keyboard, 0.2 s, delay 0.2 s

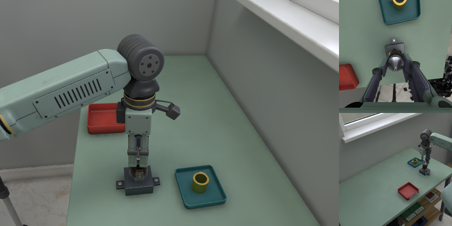R -35 459 455, 0 100 0, 3 0 -100, 36. Camera 573, 5 59 80, 100 -8 0

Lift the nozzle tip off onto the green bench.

> r2 q12 x35
